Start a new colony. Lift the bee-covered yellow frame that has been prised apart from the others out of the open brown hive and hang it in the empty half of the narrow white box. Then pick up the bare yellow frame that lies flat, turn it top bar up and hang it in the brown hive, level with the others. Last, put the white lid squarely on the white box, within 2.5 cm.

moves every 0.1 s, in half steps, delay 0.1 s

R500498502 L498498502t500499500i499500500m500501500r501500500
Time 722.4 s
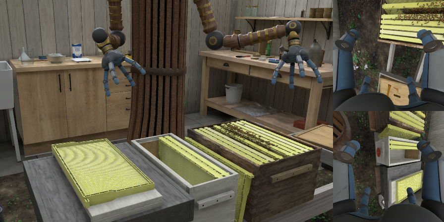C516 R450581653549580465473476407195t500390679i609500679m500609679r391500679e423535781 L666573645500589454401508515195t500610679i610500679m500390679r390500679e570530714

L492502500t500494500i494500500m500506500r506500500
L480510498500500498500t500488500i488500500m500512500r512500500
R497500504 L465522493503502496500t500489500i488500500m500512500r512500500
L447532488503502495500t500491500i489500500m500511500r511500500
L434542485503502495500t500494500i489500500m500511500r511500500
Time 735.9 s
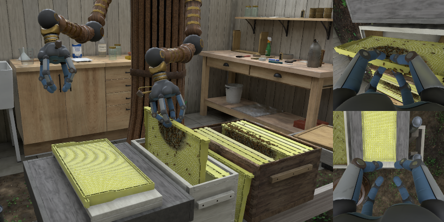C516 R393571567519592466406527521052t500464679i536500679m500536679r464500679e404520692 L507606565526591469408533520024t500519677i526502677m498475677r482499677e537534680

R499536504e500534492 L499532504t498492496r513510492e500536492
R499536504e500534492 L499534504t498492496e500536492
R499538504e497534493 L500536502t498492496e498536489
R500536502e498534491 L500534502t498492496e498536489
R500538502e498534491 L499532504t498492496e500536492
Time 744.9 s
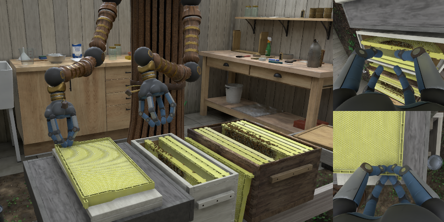C516 R398627559519592466406527522017t500481678i512495679m496518677r483504677e405553686 L496604571527591469408535521055t500537679i537500679m500463679r462500679e535569674

R502472502498500518500m508489494r511490494 Lt500517500i517500500m500483500r483500500
R500456502495500526500 L500496502t500514500i515500500m500485500r485500500
R502446502494500529500 L496484499
R504442503493502533500 L493468495
R507446504493504535500i483507489m509490494r511489494 L486450487
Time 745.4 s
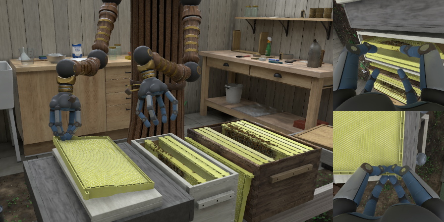C516 R397618559498593463403507522015t500482678i512496679m496517677r483503677e409557689 L495602570527591469408535521094t500557679i557500679m500443679r443500679e535569674

R509450504493504535500 L480434480
R513454505493504535500 L474420475
R515458507491504533500 L472414474
R513466507493504525500i483508490m508492496r511489494 L479428482e488458447
R513478509496504520500 L484448487
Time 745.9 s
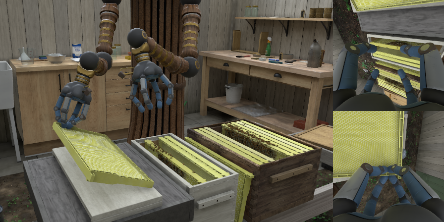C516 R399606560468585459406477526013t500483677i511496679m497516676r483503677e415560693 L489583563527591469408535521095t500557679i558500679m500442679r442500679e531560662

R511482508497504516500 L488460489
R511484508495502513500 L486460489e471482480
R513482509495502515500 L482458486e439492498
R516482511495504517500 L477458483e418492504
R520478512494506519500 L473458484498500500500e420484501
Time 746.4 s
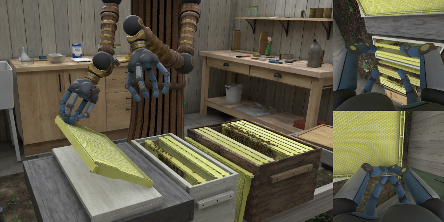C516 R402601562454578457411464529013t500484676i511497679m497517677r482503677e418561695 L485572559527591469408534521095t500557679i558500679m500442679r442500679e524555656

R522480512496506520500m508491494 L471454482e432474493
R529478516493506525500 L459454471498502500500e434460481
R538476522490508531500 L441452460498502502500e440444466
R544476525489508535500 L425458455496500501500
R546478525487506534500 L419470454496502501500
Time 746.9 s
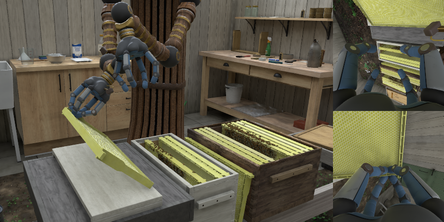C516 R410595566436562455423448538012t500485676i511497679m497517676r482502678e423563697 L473560550526591468408533521095t500557679i558500679m500442679r442500679e505546652

R546482527485504534500 L421486458495502503500
R547484530483502533500 L430496464495502503500
R549488530481502533500t500506497i484506491r512490493 L448500473495502503500
R549494530481502533500 L465500483
R549496530483502533500 L484500491
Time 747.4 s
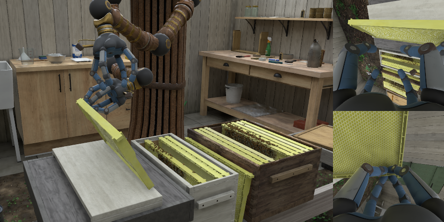C516 R422590573420533450442434549012t500485676i511497679m497517676r482502678e429565701 L455557539524591466408533521095t500557679i558500679m500442679r442500679e493531645

R549502532484502531500 L494498499498502502500
R543508529484500529500
R538512526487500526500
R528514522492502519500 L500500500
R517516518495502513500t500504498m508488494r512489493
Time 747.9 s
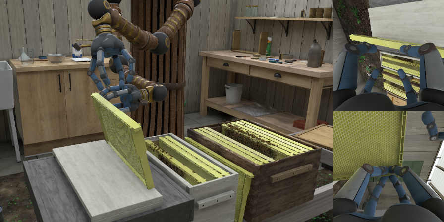C516 R435588579416501446461430560012t500486675i511498679m498518677r483503677e435564701 L453557539523591465408532521095t500557679i558500679m500442679r442500679e492530644

R506516511
R498514508502502500500
hold
hold
L498510498501502496500t500495500i496500500m500504500r504500500
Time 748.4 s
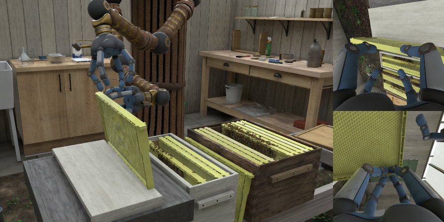C516 R437588581415496447465430562013t500486676i512498680m499519677r483503677e438563700 L453558538523591465408532521095t500557679i558500679m500442679r442500679e492530644

Rt501503498i483504489m506487492r511489493 L500526492504502493500t500494500i495500500m500505500r505500500
L496544487506502491500r505500500
L495556483506504489500t500494500i495500500m500504500r505500500
L499554484504506489500t500494500i495500500m500504500r505500500
Rt501503499 L503546484504504493500t500494500i495500500m500504500r505500500
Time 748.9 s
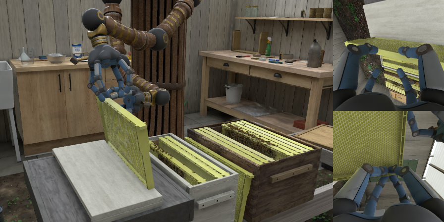C516 R437588581415496447465430562013t500486675i512498679m499519677r483503677e438563700 L453568535530590468411539525082t500550679i552500679m500448679r448500679e490525642

L507538487501502496500t500494500i495500500m500504500r505500500
L510532492t500494500i495500500m500504500r505500500
Rt501502499 L511528494t500494500i495500500m500504500r505500500
L509522494t500494500i495500500m500504500r505500500
Lt500494500i495500500m500504500r505500500
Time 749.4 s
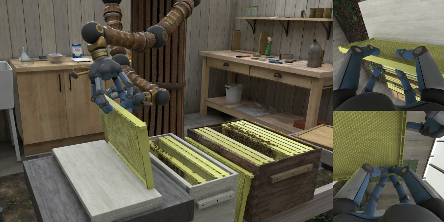C516 R437588581415496447464430562013t500486676i512498679m499519677r483503677e438563700 L455578531532589469413541527067t500540679i545500679m500454679r455500679e489522641

Rt501502499m506486492 L500502502t500494500i495500500m500504500r505500500
Rt501502499i482503489 L499498504500500500500t500494500i495500500m500504500r505500500
Rt501502499 Lt500494500i495500500m500504500r505500500
Rt501502499 Lt500494500i495500500m500504500r505500500
Rt501502499 L500498502t500494500i495500500m500504500r506500500
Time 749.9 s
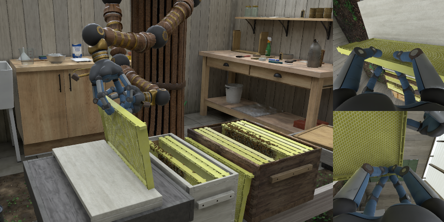C516 R437588581415496447464430562013t500486675i512498679m499519677r483503677e438563700 L456579531532589469413541527052t500531679i538500679m500459679r462500679e489522641

Rt501502499 Lt500494500i495500500m500504500r506500500
Rt501502499 Lt500494500i495500500m500504500r506500500
Rt501502499 Lt500494500i495500500m500504501r506500500
Rt501502500 Lt500494500i495500500m500504501r506500500
Rt501502500 Lt500496500i495500500m500505500r506500500
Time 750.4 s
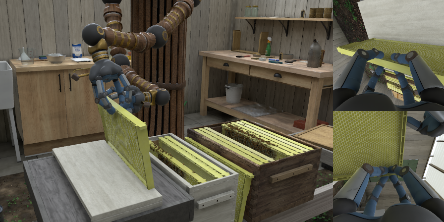C516 R437588581415496447464430562013t500486675i512498679m499519677r483503677e438563700 L456579531532589469413541527038t500523680i531500679m500465679r471500679e489522641

Rt501502500 Lt500500499i494500500m500506500r506500500
Rt501501500 Li497500500m500506500r506500500
Rt501501500 Li500499499m500501499r506500499
Rt501501500 Lm500500499r506500499
Rt501501499 Li500499499r506500500
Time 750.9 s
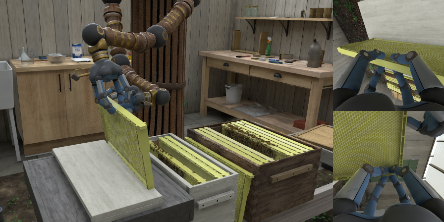C516 R437588581415496447464430562012t500487676i512498679m499519677r483503677e438563700 L456579531532589469413541527033t500522679i528501679m500469679r479500679e489522641

Rt501501499 Lr505500500
Rt501501499m505485491 Lt500497499i495499498m500504498r503500498
Rt501502500 Lt500493497i488499495m500511496r509500494
Rt501502500 Lt500489494i483499492m500516493r513500491
Rt501502500 Lt500493496i488499494m501511495r510501493
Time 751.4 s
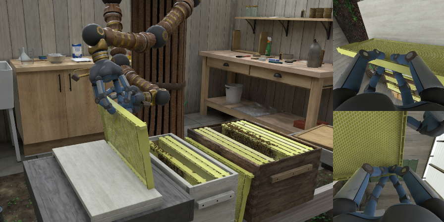C516 R437588581415496447464430562012t500486676i512498679m499519677r483503677e438563700 L456580531532589469413541527029t500520678i527501678m499472678r483500678e489522641

Rt501501500i481503489 Li490498495m503509496r509501495
Rt501501500 Li491497496
Rt501501499i482503489 Li491496496
Rt501501499 Lm504508496
Rt501501499
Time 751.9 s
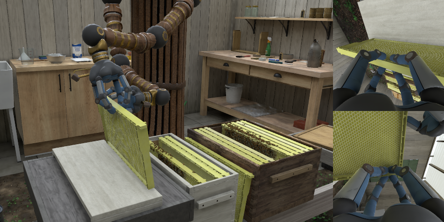C516 R437588581415496447464430562012t500486676i511498679m498518677r483503677e438563700 L456580531532589469413541527026t500519677i525503677m498473677r484500677e489522641

Rt501501499
Rt501501500 Lm505508496r509502495
Rt501502500 L499492504
Rt501502500
hold
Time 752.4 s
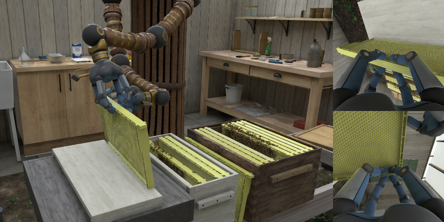C516 R437588581415496447465430562012t500486676i511498679m498519677r483503677e438563700 L456580531532589469413541527027t500519677i525503677m498473677r484500677e489522641

hold
R500498502500500500500 Li491495496m506508497r509502495
hold
hold
hold
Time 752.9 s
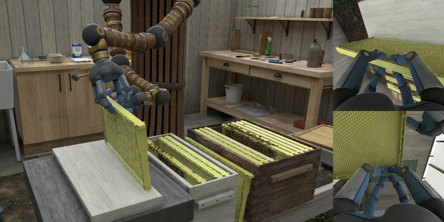C516 R437587581416496446464430562012t500486676i511497679m498517676r483502677e437564701 L456579530532589469413541527026t500519677i525503677m498473677r484500677e489522641

hold
R499496504500500500500t501502499
Rt501503499 Li490494496m507509496r509503495
Rt501503499m505487493
Rt501503499 L499494506
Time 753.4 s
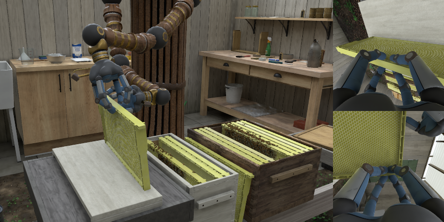C516 R437587581416496446464430562012t500485677i511496679m498517676r483502677e437564701 L456580531532589468413541527026t500519677i525502678m499473678r484500677e490523641

R499496504t501503499r512491493
Rt501503498
Rt501503498
Rt501503498
R500500502t500503499i485505491m504489494r511496494 Li490493495r509504495
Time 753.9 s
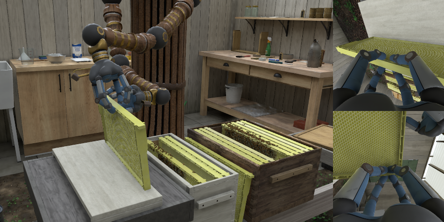C516 R437587581416496446464430562012t500485676i511496679m498516676r483502677e437564701 L456579531532589468413541527026t500519677i525502678m499473678r484500677e490523641

R496506501t500501499i493503496m502495497r505496497
R491516502502502498500t500499500i501501500m500501500r499500500
R491516502t500498500i502500500m500501500 Lt499496498m508510495
R495512505m500501499r498499500 Lt499495498r509504495
Rt500498500i501499499m500501499r497499500 Lt499494497i488493494m508512494r511504494
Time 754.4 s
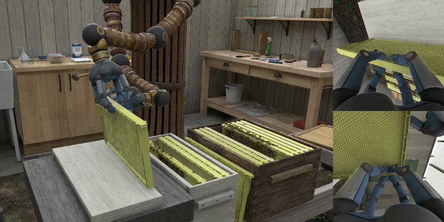C516 R437589581415497447465429561016t500483676i514497680m497519677r482503677e438563700 L456579531532589469413541527027t500519677i525502677m498473677r484500677e489523641

Rt500496500i503500499m500503499r496499500 Lt499492496i486493493m508513493r513503493
Rt500487501i515502499m502512501r488498501 Lt499491496i485493493m509514493r514503492
Rt500482502i521503499m502515502r486498501 Lt499492496
Rt500486502i517503500r489498501 Lt499493496
Rt500490502i510502501m501506502 Lt499493496r512503493
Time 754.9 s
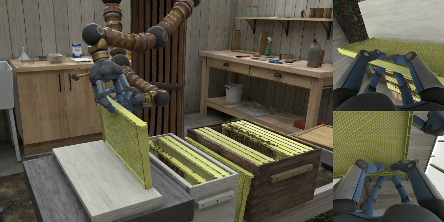C516 R436590581415497447464429561042t500469677i528498678m499530677r470501678e438564701 L456579531532589469413541526025t500518677i525502677m498473677r485501677e489523641

Rt500494501
hold
R500498502t500498501 Lt499493496i485493492m510515492
hold
R501498504t500501501
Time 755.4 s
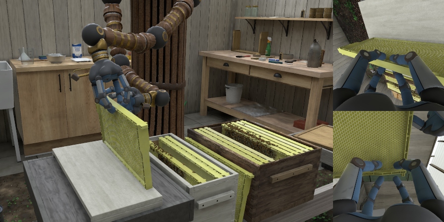C516 R436590581415497447464429561053t500461679i534500679m500534679r466500678e438563701 L456579531533589469413541526025t500518677i525502677m498473677r485501677e489523641

R501498504
R510498510t500502500
R521498516t500502500
R530500522t500503499 Lt499494497i486492494m510514493r511503494
R536498525 Lt499497499i491491496m508509496r507503497
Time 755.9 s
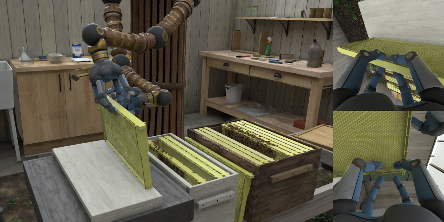C516 R440590583415497447464429561050t500464679i534500679m500534679r466500678e439564701 L456579531533589469413541527025t500518677i525502677m499473677r485501677e489523641

R537498528 Lt499496498i489491495m508511495r508503496
R537498530t500501500 Lt499496498i490491495m508510495r507503496
R518500544501498496500t500501500 Lt499496498i489492495
R490498561504494491500 Lt499494497i487492494m508512494r510503494
R467496573504492489500 L499490506t499496498i489492495m508510495r507503496
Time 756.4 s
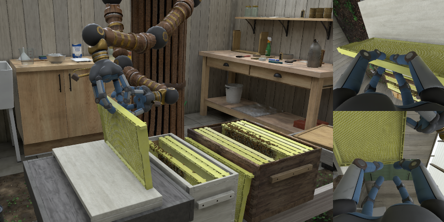C516 R448590593416500446462430560048t500466679i534500679m500534679r466500678e441566705 L456580531532589469413541527026t500519677i525502677m499473677r484501677e489523641

R456494577505490487500 L497480505t499496498m508511495r508503496
R450492576505490485500 L499470504t499496498m508510495r507503496
R442486566505488483500 L505462507t499496498m508511495r508503496
R434480554506484479500 L510454510t499495497i486491493m508513493r510503494
R431474537507482475500 L531462520t499494497i484491492m508515492r511502494
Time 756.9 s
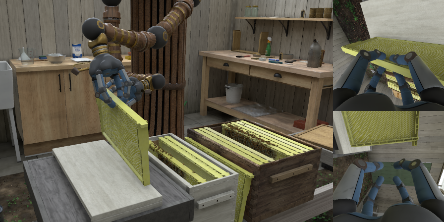C516 R435589611424517437444434550048t500466679i534500679m500534679r466500678e427580736 L456573531532589469413541527025t500518677i525502678m499473678r485501677e490522641

R431468521509482475500 L554476535500500502500t499494497
R433466509509482475500 L576490548497498504500t499495497i485491492
R431466507509482473500 L587496554m509516491
R432464503509482473500 L593500557498498502500t499496498
R437464498508480471500 L593500557t499496498
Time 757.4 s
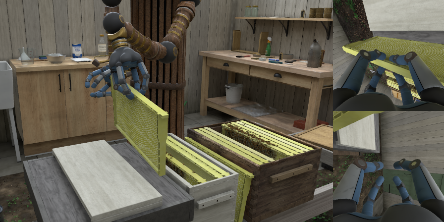C516 R416581614444541428421447532048t500466679i534500679m500534679r466500678e423583758 L474569542530590467412539526024t500516676i525502677m499473677r486501676e502541648

R447468490508480471500 L592500559500498502500t499496498r509502495
R455470481510480471500 L592500559498498502500t499496498m510515492
R467472471512480472500 L593502557t499496498m510516492
R479474461510480471500 L593502557500498500500t499496498m510515492
R487476453510480469500 L593502557498496502500t499496498i484490492
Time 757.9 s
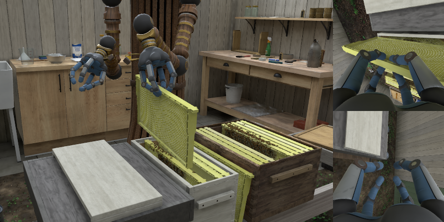C516 R405574608472560425406469511048t500466679i534500679m500534679r466500678e420583754 L499570558527589465410537524024t500517676i525502677m499473677r486501676e517559663

R492478445510478469500 L594500559498496502500t499496498e547540550
R495478442512478470500 L594500559500498502500t499496498
R497478442512480470500 L595500557500498502500t499496498r508502495
R499478443510480469500 L592500559498498502500t499496498
R497480442510480469500 L592500559498498502500
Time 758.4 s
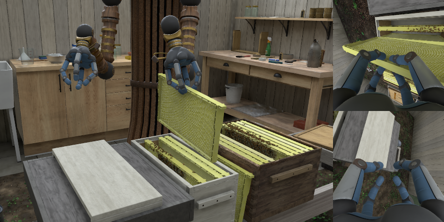C516 R405569593504571429400497491048t500466679i534500679m500534679r466500678e411579730 L525571573525589463409535522024t500517676i525502677m499473677r486500676e528570678

R496480446510480471500 L592500559498498502500r508502496
R498482451509482475500 L593500557500498502500
R498486461508486479500 L593502557500498502500m509516491
R497490473505490485500 L593502557498498502500t499497499
R500494488502494492500 L592502559r508501496
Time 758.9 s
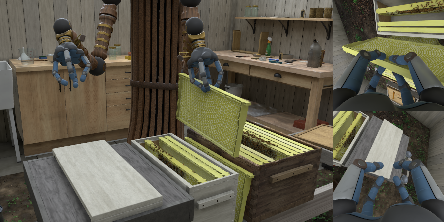C516 R405564579532572438405521476048t500466679i534500679m500534679r466500678e402569710 L550572589523589461408533520024t500517676i525502677m499473677r486500676e536577694

R500496498 L591502557i484490491
R500498502500500498500 L591506557
L593506555
L591506555
L591508555
